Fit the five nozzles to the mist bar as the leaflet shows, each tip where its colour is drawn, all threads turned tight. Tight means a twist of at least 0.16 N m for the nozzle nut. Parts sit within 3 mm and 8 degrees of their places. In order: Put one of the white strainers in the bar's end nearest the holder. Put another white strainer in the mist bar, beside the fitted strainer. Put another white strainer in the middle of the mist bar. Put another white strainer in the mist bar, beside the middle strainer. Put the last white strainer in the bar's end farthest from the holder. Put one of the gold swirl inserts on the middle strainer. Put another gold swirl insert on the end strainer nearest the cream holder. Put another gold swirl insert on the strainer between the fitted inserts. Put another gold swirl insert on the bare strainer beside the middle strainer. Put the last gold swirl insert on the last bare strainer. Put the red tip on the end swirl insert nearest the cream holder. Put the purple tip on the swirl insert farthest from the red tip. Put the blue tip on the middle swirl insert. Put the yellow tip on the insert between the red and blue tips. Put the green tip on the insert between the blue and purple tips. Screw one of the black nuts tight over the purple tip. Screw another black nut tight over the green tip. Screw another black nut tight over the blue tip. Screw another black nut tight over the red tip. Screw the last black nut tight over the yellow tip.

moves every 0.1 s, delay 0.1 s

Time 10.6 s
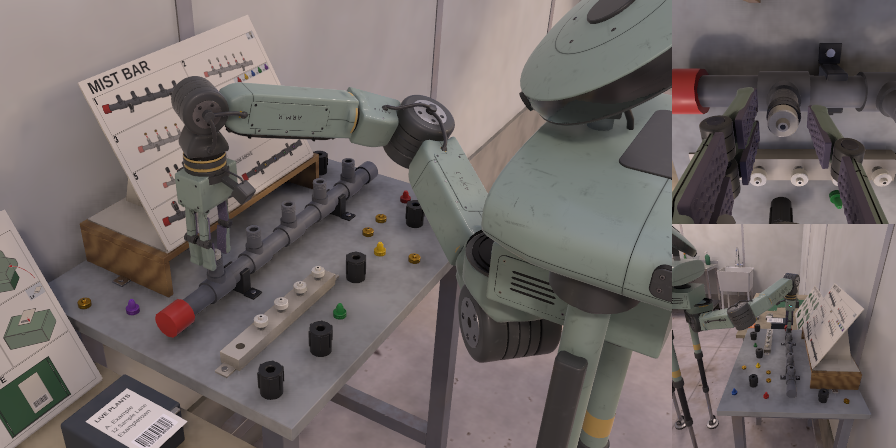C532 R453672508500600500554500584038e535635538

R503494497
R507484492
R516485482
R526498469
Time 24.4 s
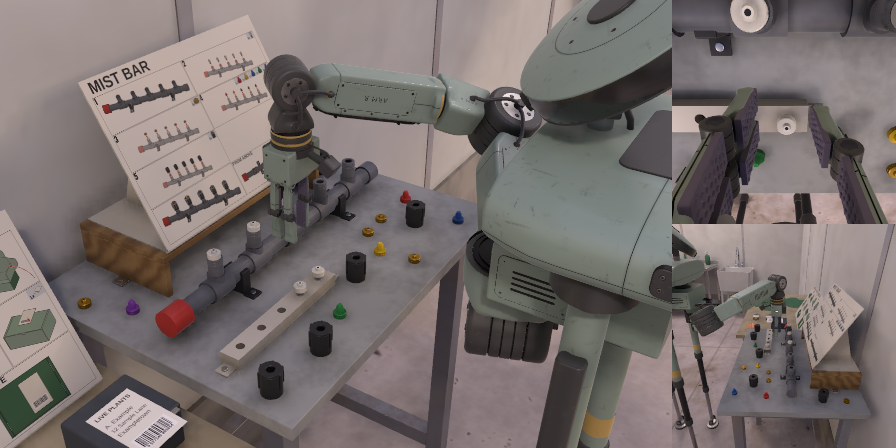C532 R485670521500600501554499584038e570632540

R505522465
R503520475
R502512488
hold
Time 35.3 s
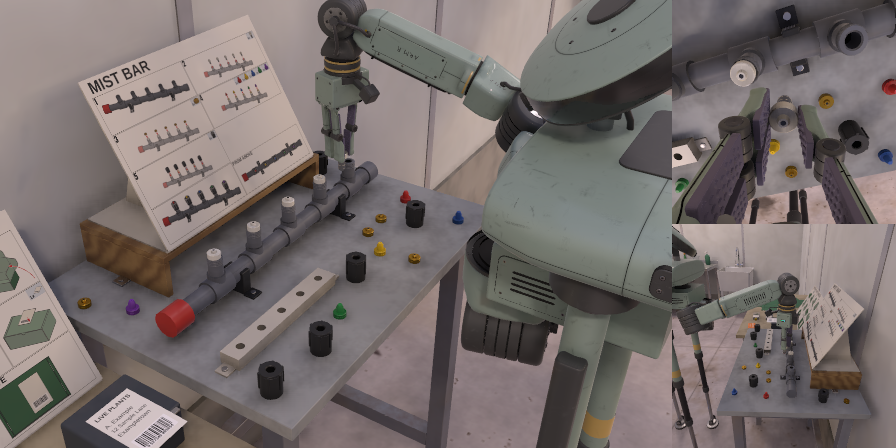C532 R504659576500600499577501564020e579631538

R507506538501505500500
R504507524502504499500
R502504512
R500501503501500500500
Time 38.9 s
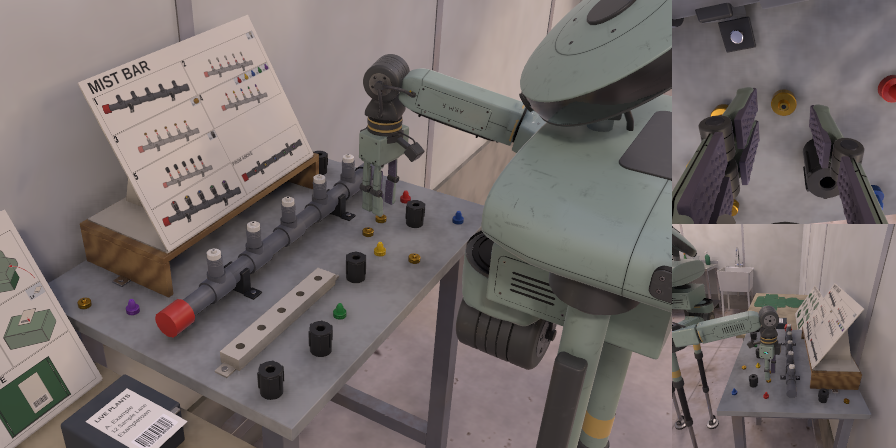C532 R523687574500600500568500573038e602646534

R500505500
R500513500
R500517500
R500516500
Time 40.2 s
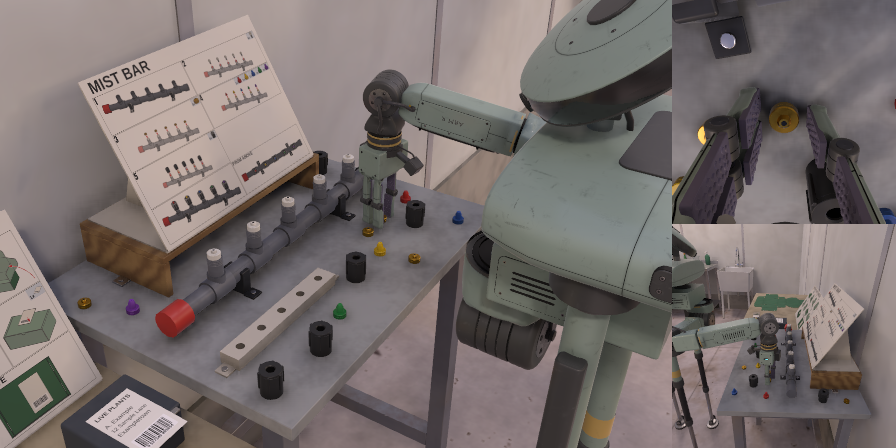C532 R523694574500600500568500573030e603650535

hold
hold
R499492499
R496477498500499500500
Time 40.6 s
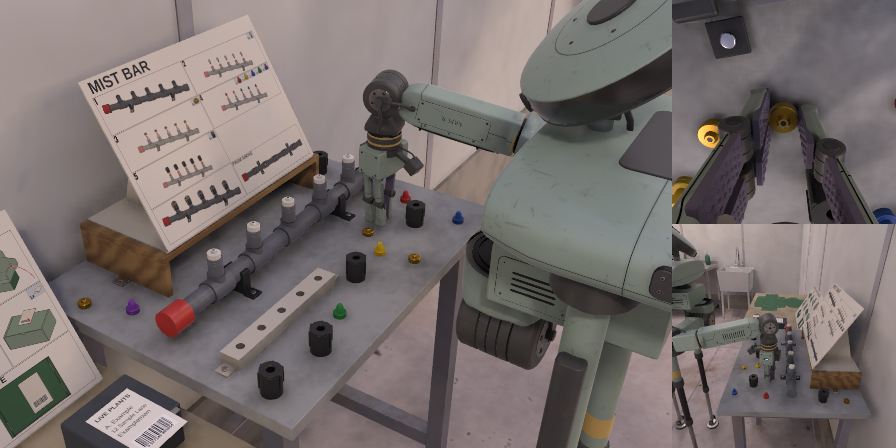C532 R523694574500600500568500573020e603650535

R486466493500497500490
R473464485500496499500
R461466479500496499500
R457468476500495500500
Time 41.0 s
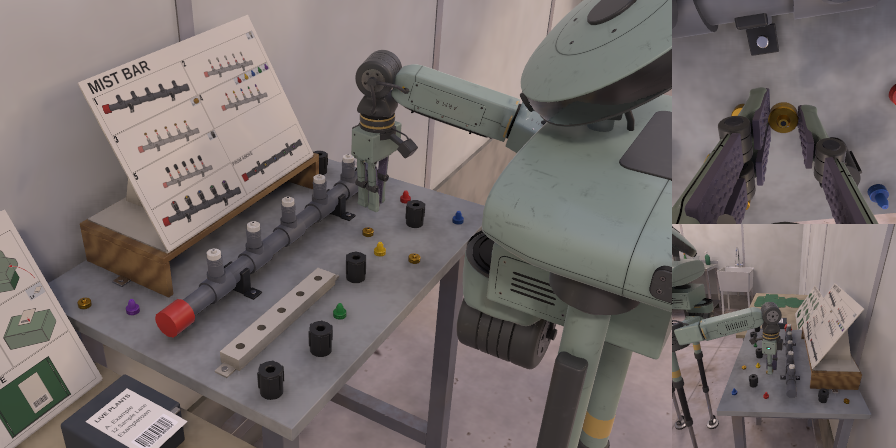C532 R518682571500600500565500576020e598643536

R456470475500495500500
R456471476500495500500
R455472476500496500500
R455472476499495501500
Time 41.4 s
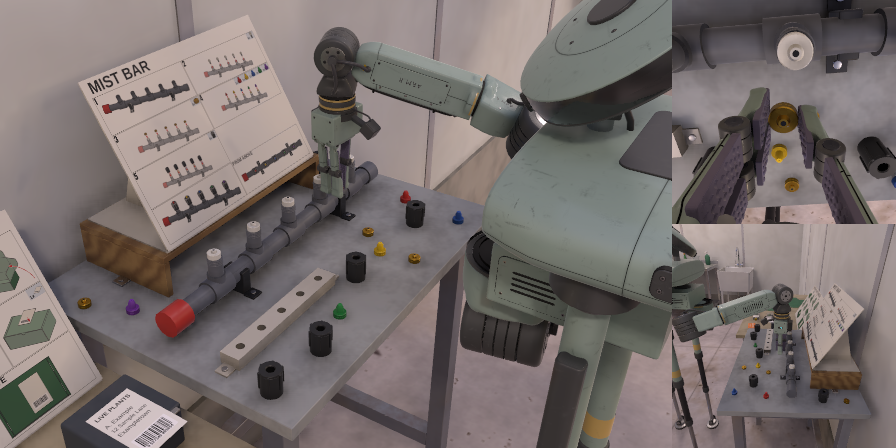C532 R500670561501600500560499580020e583635539

R459477477500496501500
R465486480500496500500
R477494487
R490498495
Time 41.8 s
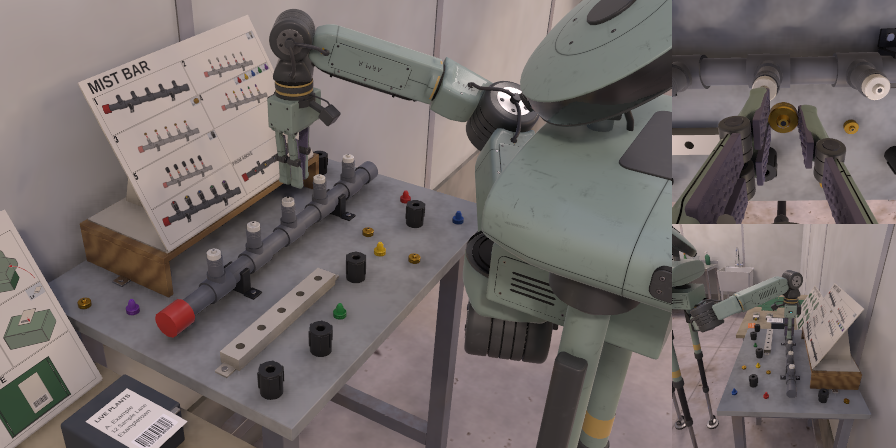C532 R483660551501600500555500583020e567629539

hold
R500500500500500501500
hold
hold
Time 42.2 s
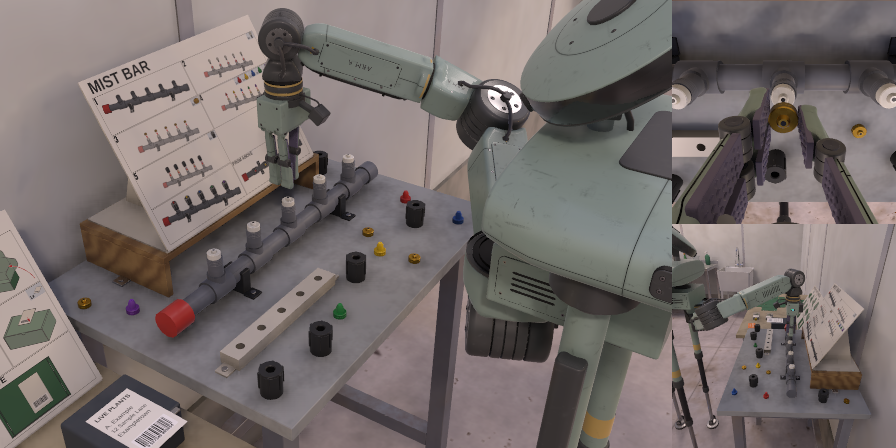C532 R480660550500600500555500584020e564629539

R501507500e503500500
R501514500
R500518500
R500516500
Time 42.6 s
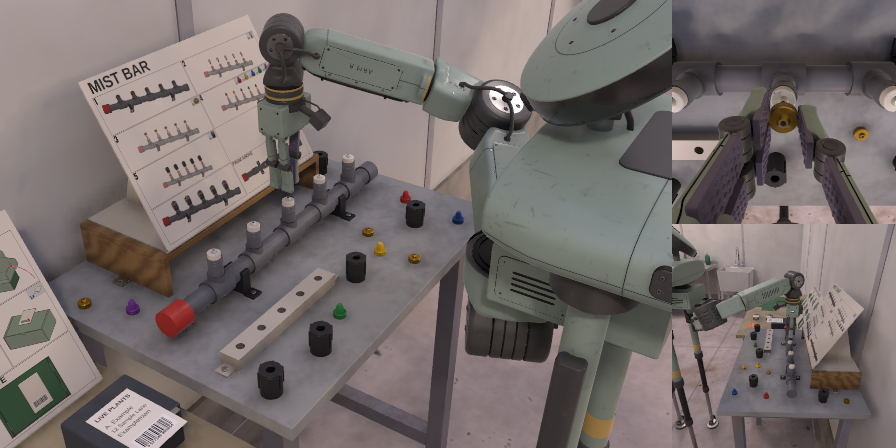C532 R480663550500600500555500584020e565629539

R500513500
R500509500
hold
hold
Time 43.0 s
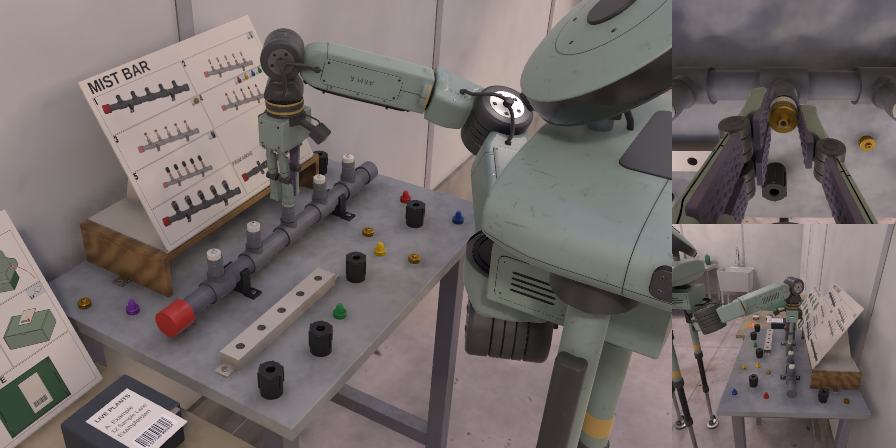C532 R480668550500600500555500584020e566632540

hold
R500501500500500500518
hold
hold
hold
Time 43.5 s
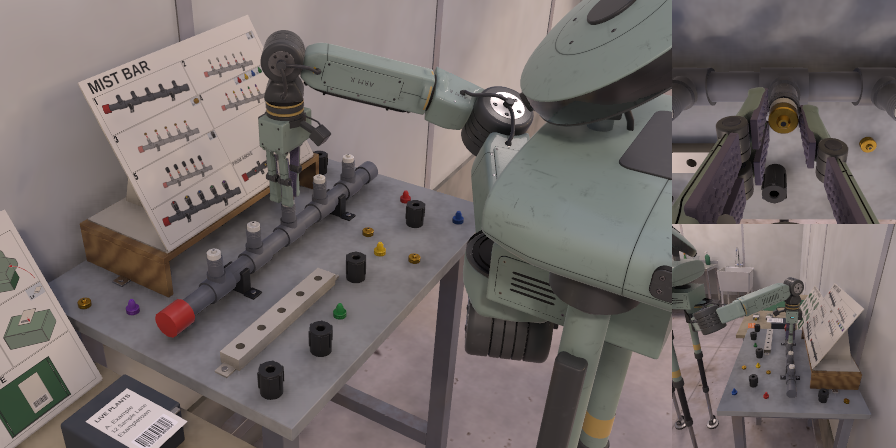C532 R480669550500600500555500584025e567632541

hold
hold
R501492500
R504477499
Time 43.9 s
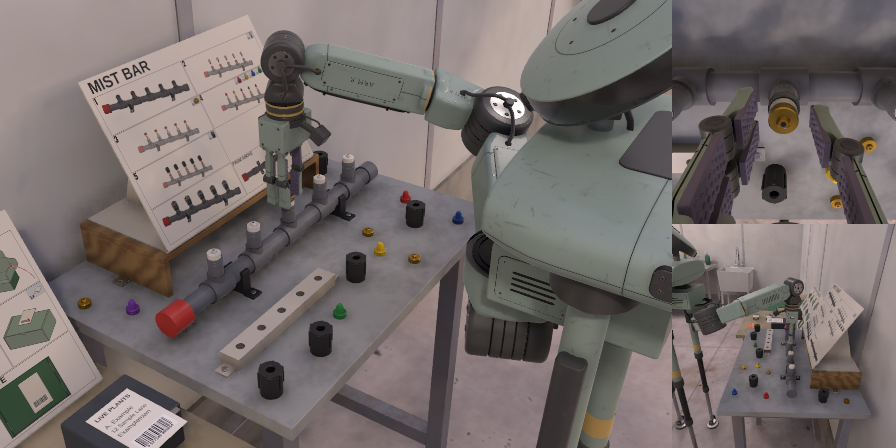C532 R480669550500600500555500584038e567632541

R516472497
R534482494
R547498492
R552511491
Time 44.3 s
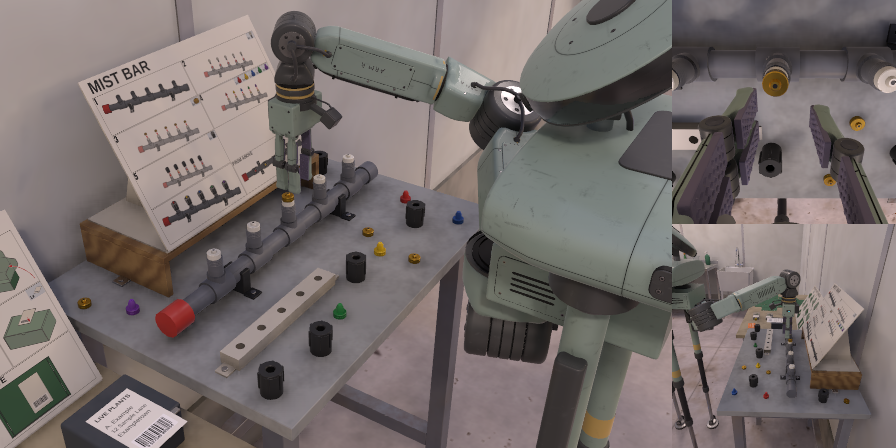C532 R487660548500600500554500584038e572629539

R554518491e554513489
R553521491
R553521490e552516482
R553522490e554507473
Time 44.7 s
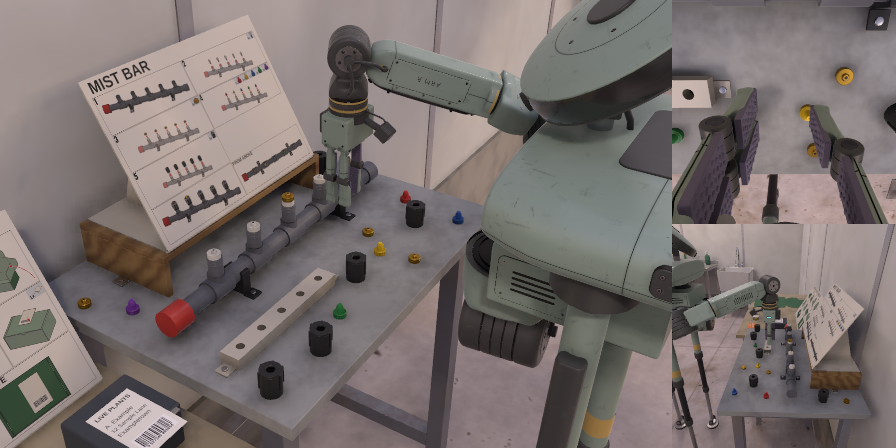C532 R509666545499600501555500584038e594634535

R551525491e550507470
R549530491e547517471
R539534493e537526478
R525534496e524523486
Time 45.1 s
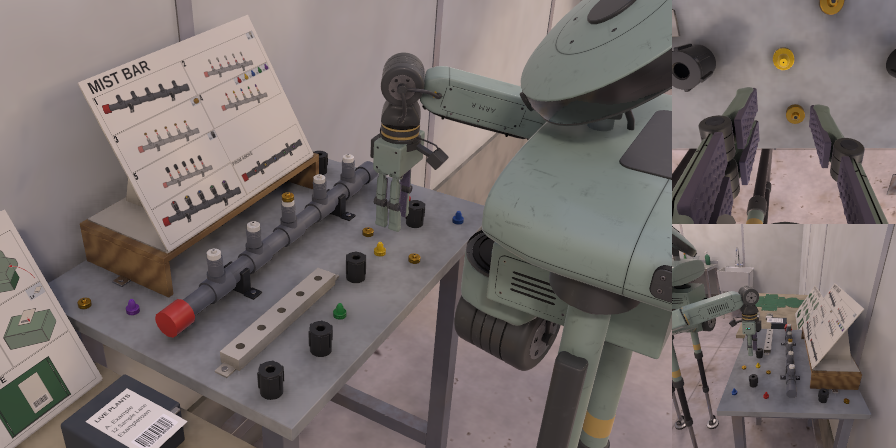C532 R530676541500600501555500584038e615640523

R511525498
R504513498
hold
R500500500
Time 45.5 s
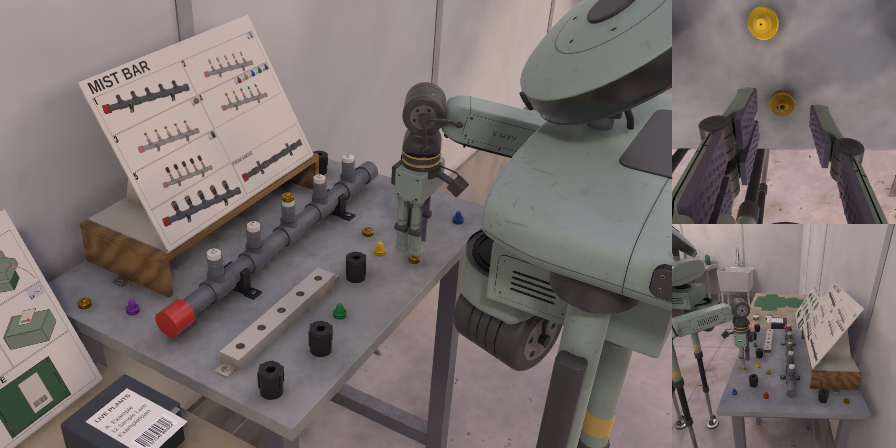C532 R537687540500600500554500584038e622647519

hold
hold
R500508500
R500516499
R500519499
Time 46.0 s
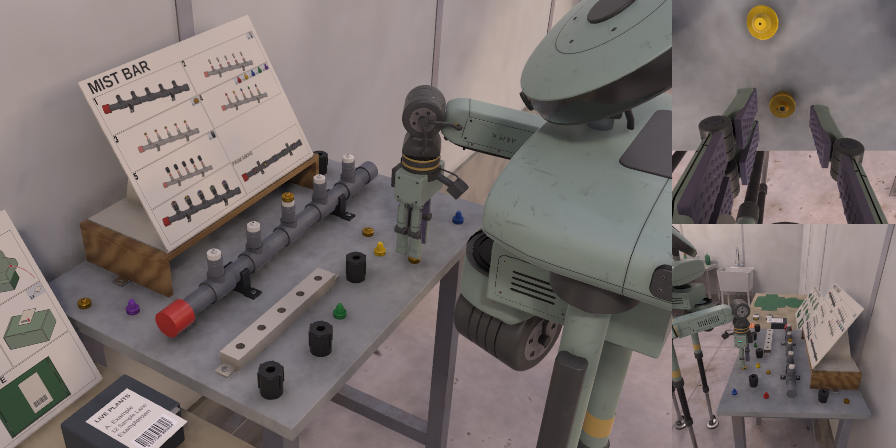C532 R537690540500600500555500584038e623648520

R500514499
R500508500
hold
hold
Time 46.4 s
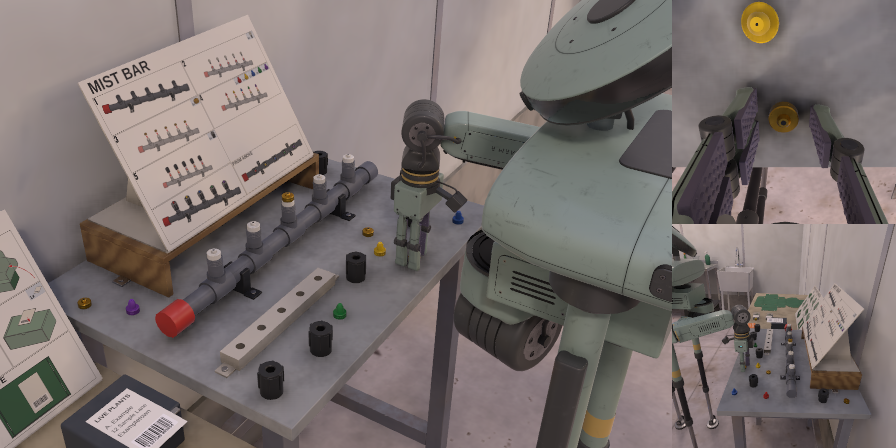C532 R537694540500600500555500584038e623651520

hold
R500499500500499500475
hold
R500500500500500500500
hold
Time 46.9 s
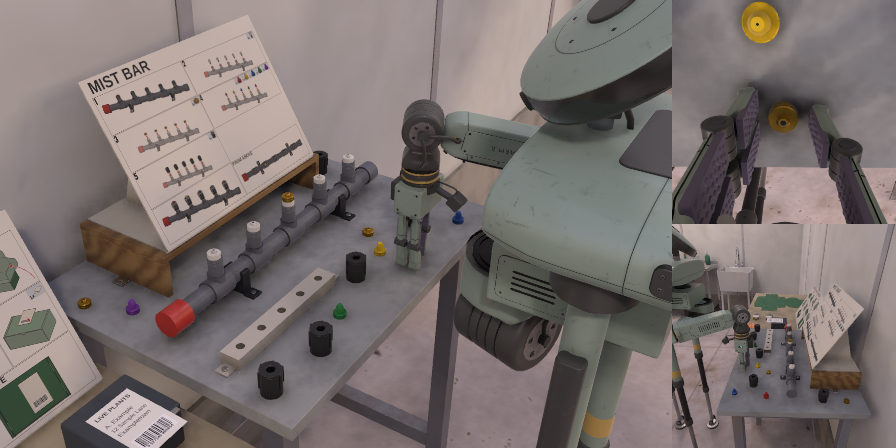C532 R537694540500600500554500584034e623651520

hold
hold
hold
hold
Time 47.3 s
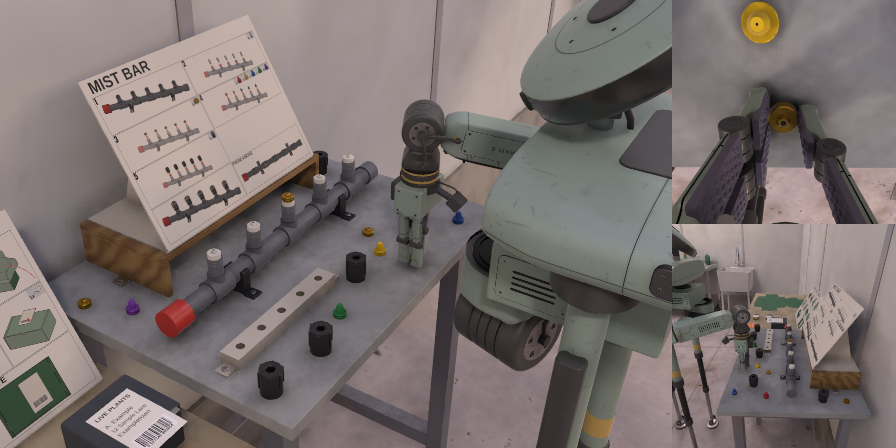C532 R537694540500600500554500584020e623651520

R499491499500500500490
R496476499
R486466495
R472465490
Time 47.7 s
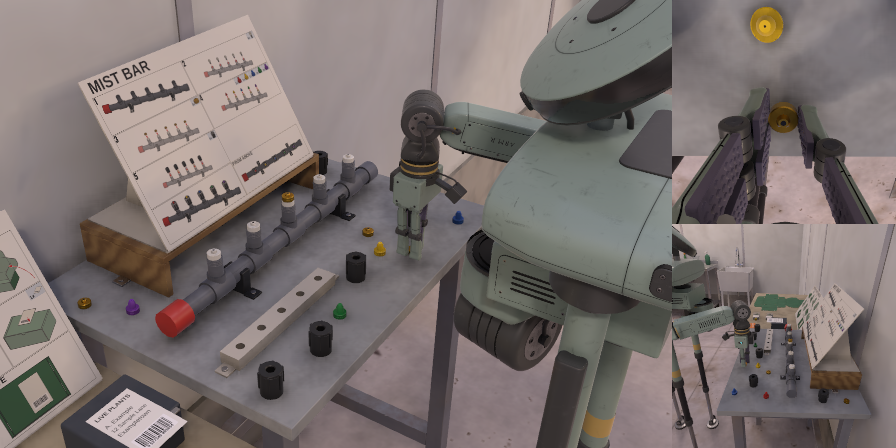C532 R536688539500600500554500584020e622648520

R458471485e464469520
R450479482e457471522
R447485480e454474521
R446487480e451477519
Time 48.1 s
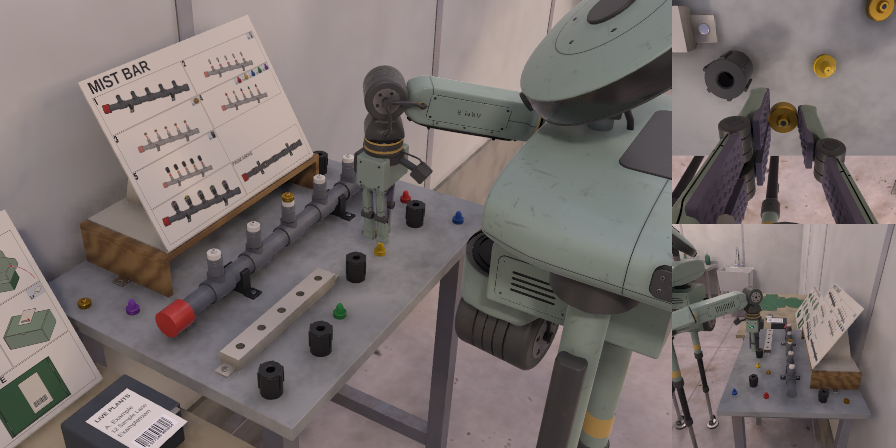C532 R518677533501600500554500584020e608636527

R446487480e449478516
R447487480e449480512
R446486480e444489514
R446486480e441498514
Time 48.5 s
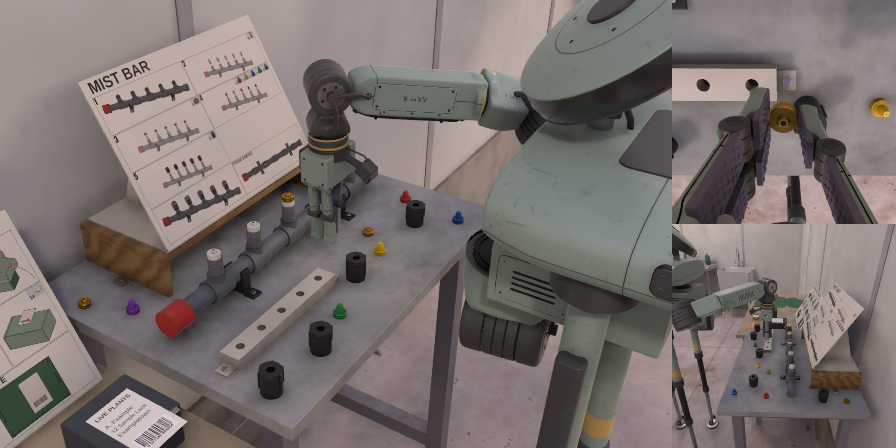C532 R496671524501600500554500584020e587627534

R447487481
R447487480
R447486480e443495498
R447486480e440503498
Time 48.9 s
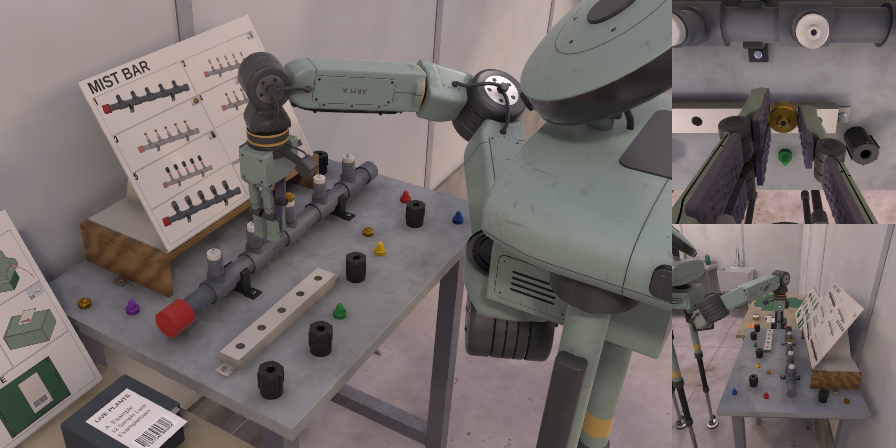C532 R474665516501600500554500584020e562624537

R451489482
R458491485
R472493490
R488496496
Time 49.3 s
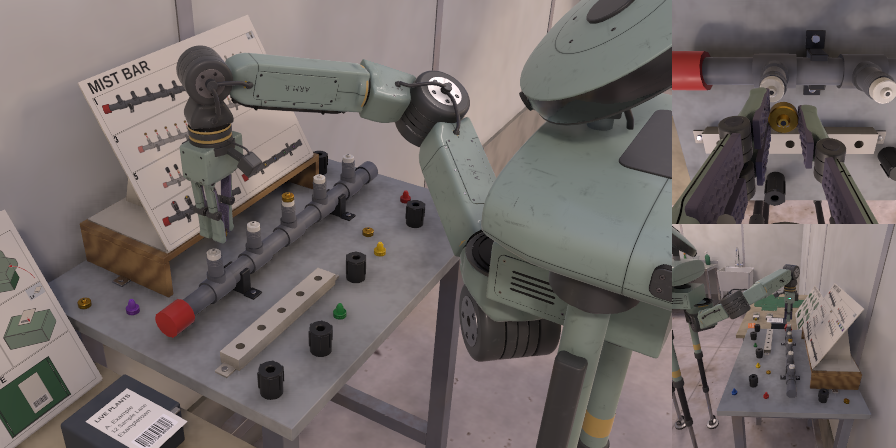C532 R455660508501600500554500584020e539623534

hold
hold
hold
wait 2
R500501501
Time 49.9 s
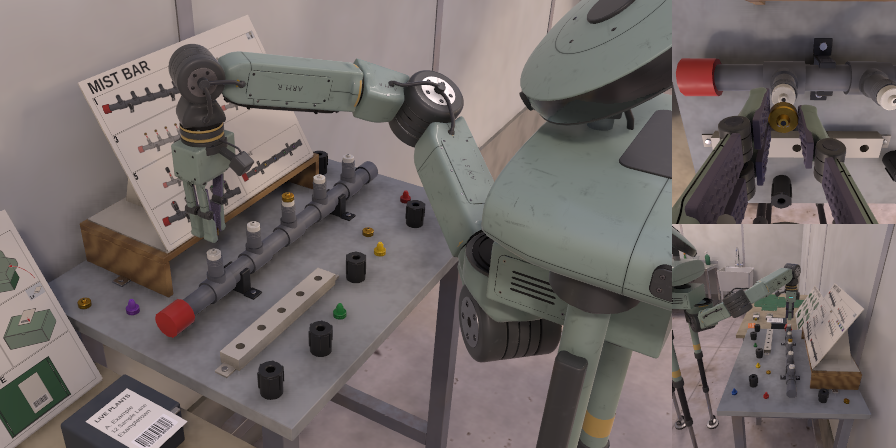C532 R453660508500600500554500584020e536623533

hold
hold
hold
R501506500
R501513500
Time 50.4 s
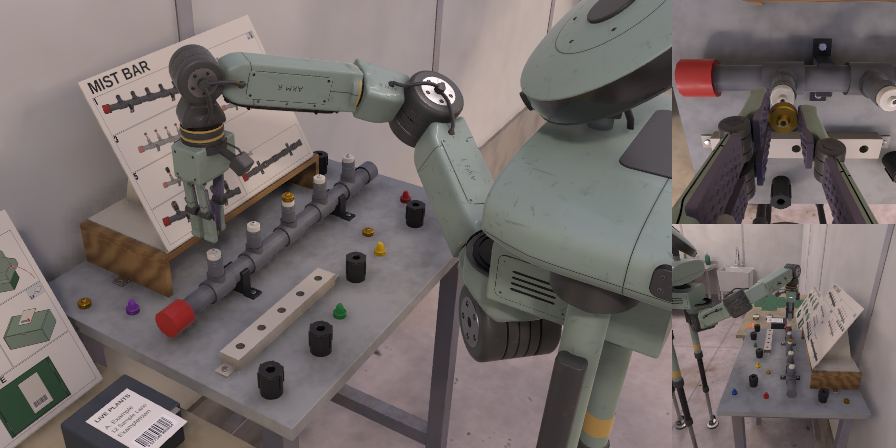C532 R453661508500600500554500584020e537623533

R500517500
R500516500
R500512499
R500508500
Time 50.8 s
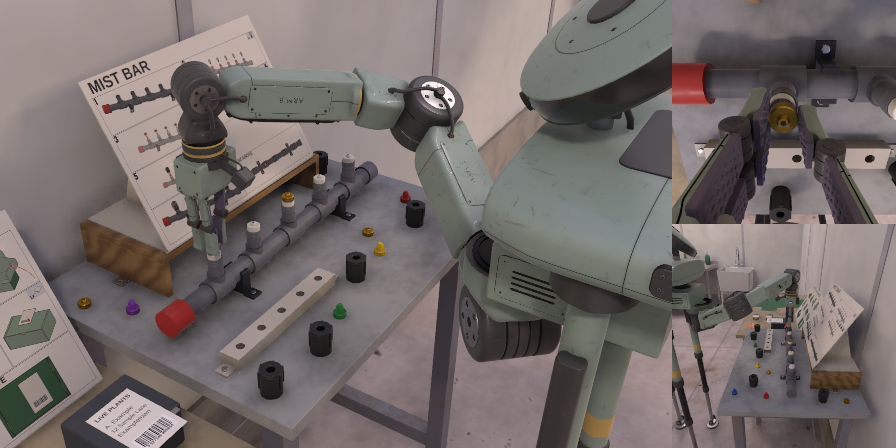C532 R453667508500600500554500584020e537626535

R500504500
hold
hold
R500500500500500500518
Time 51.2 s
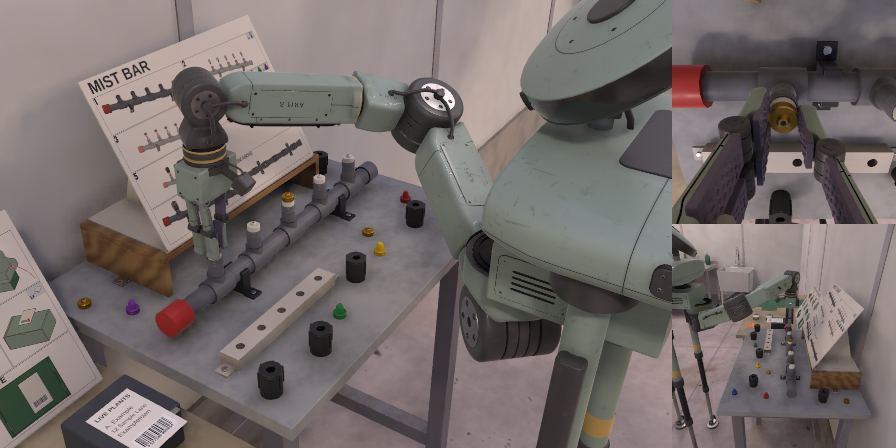C532 R453668508500600500554500584020e537627535

hold
hold
hold
hold
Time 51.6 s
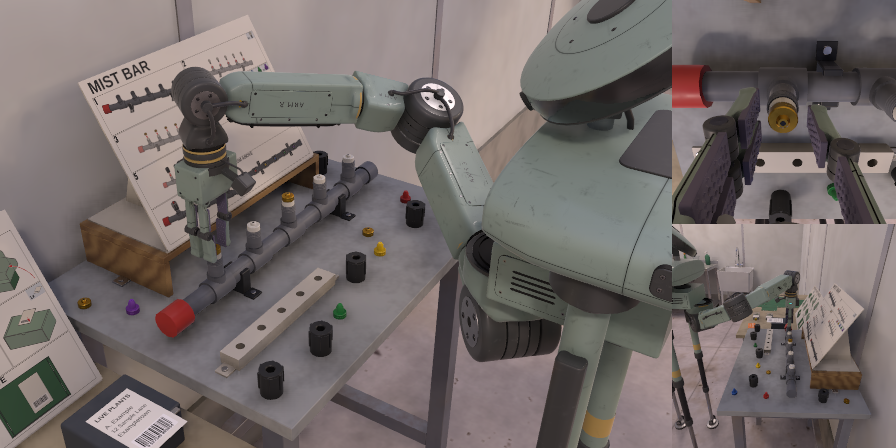C532 R453668508500600500554500584038e537627535

hold
R499492500
R497478500
R485474499
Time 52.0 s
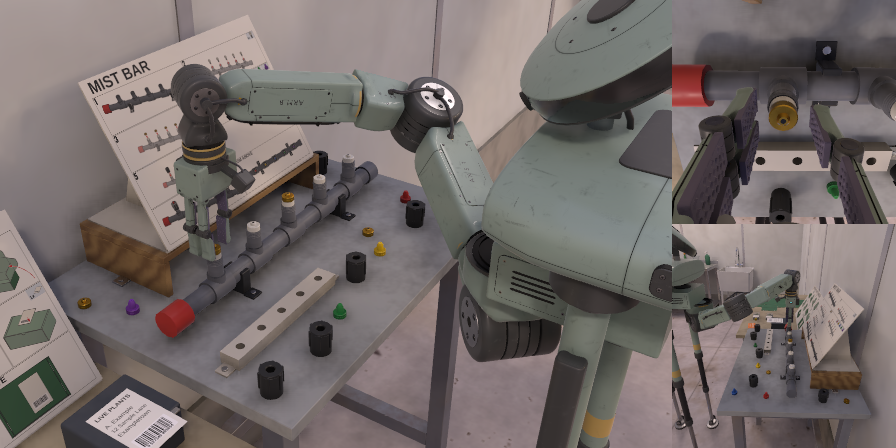C532 R453666508500600500554500584038e537626535

R467481499
R453499499
R447511499
R447519498500500500500
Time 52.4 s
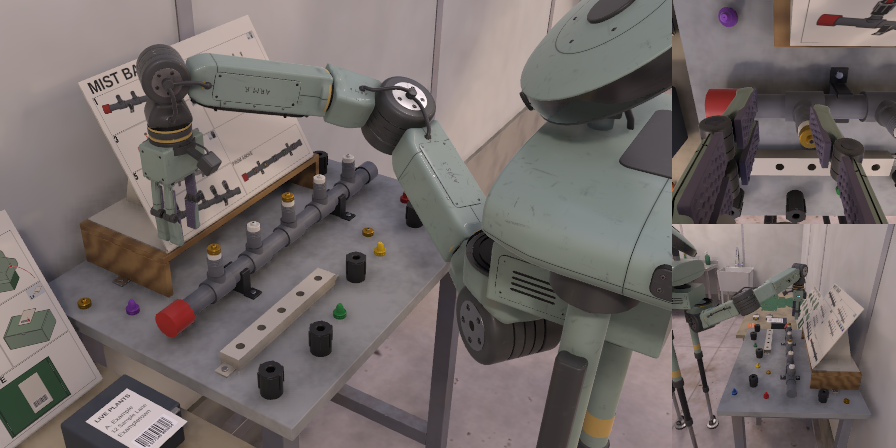C532 R439661508500600500554500584038e525624529

R447522498
R448522499
R448523499
R448527499
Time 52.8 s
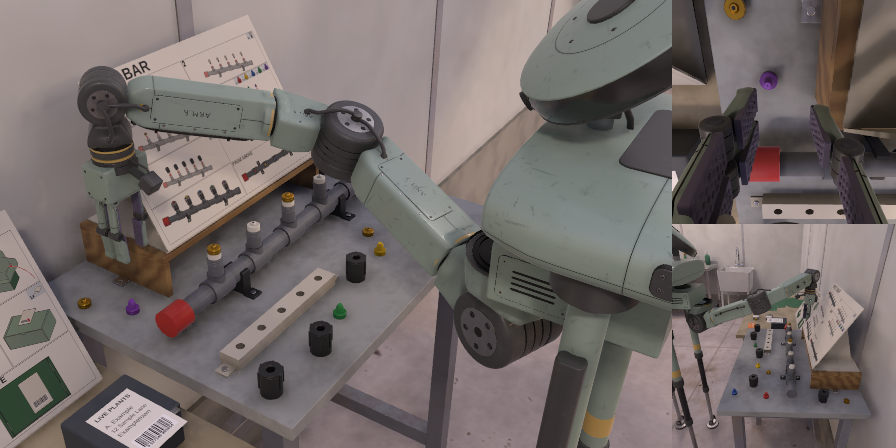C532 R417669507501600499554500584038e506630520

R452532499
R463534499
R475534499
R487527500
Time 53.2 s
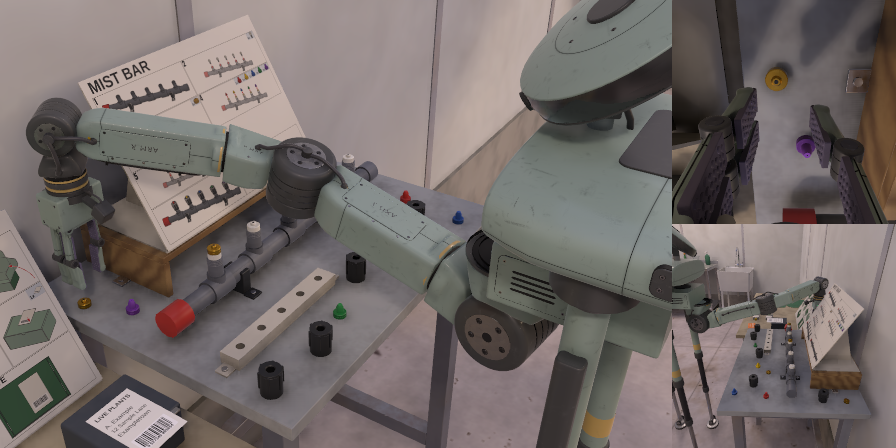C532 R400682506501600499554500584038e489638505

R495514501
hold
hold
hold
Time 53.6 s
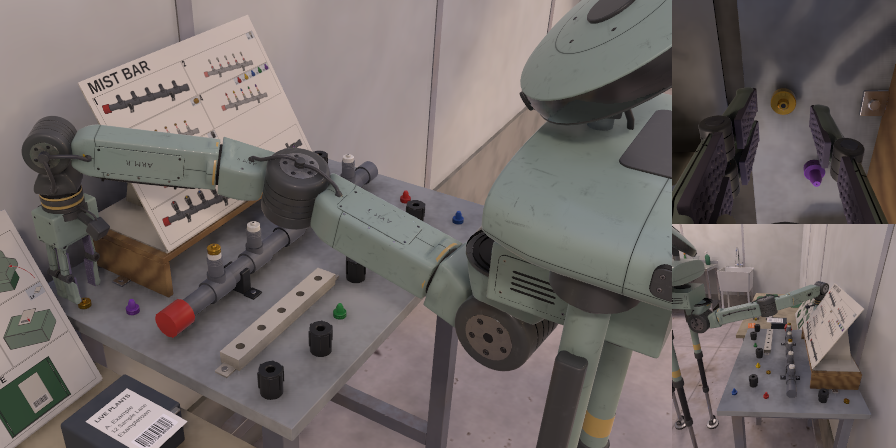C532 R398687506500600500554500584038e486642504

R500508500
R500516500
R500519501
R499516501
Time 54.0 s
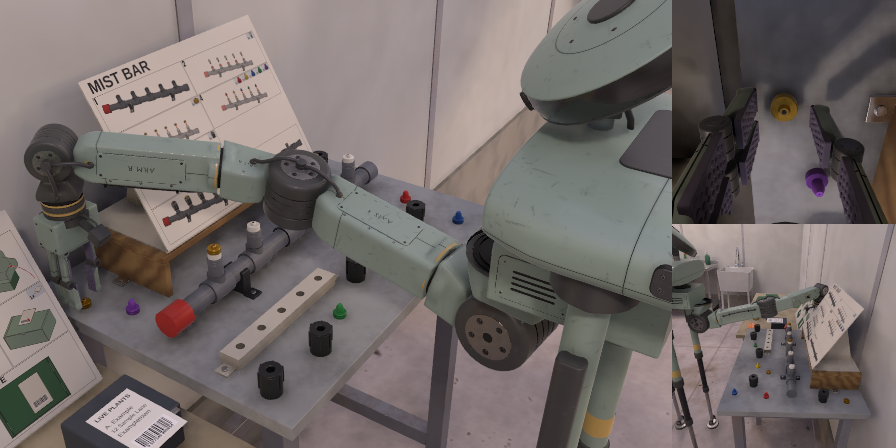C532 R398691506500600500554500584038e487643505

R499508500
R500503499
hold
hold
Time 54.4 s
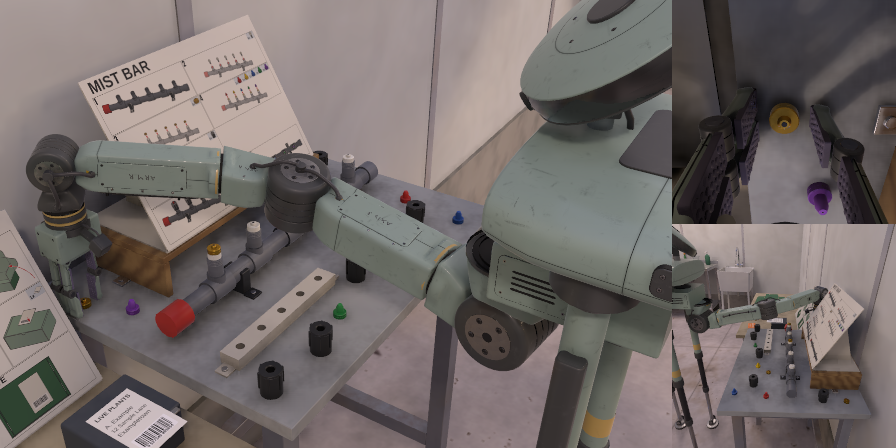C532 R398694506500600500554500584038e487645506

R500500500500500500475
hold
hold
hold
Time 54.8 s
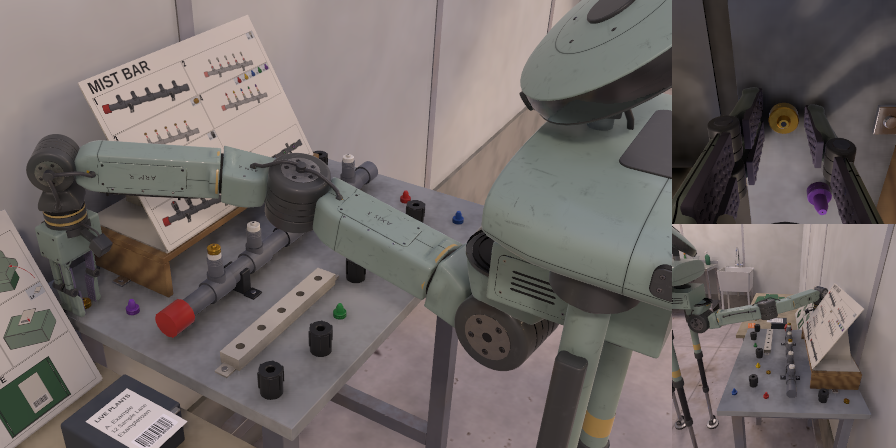C532 R398694506500600500554500584026e487645506

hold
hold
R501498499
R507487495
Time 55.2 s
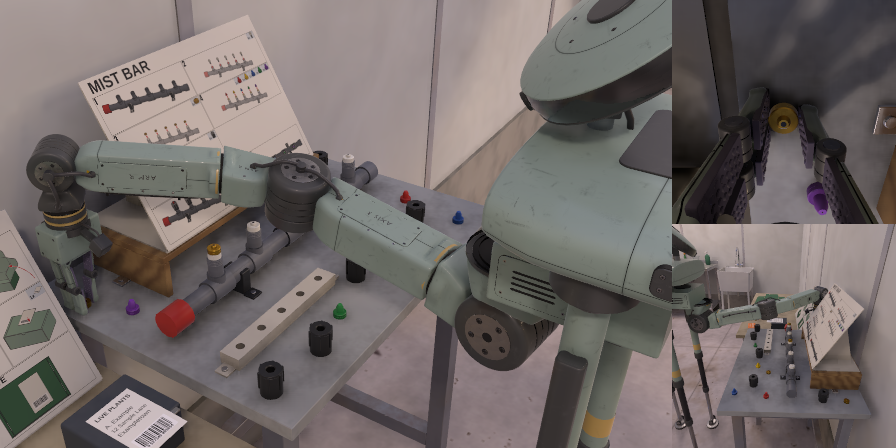C532 R398694506500600500554500584020e487645506

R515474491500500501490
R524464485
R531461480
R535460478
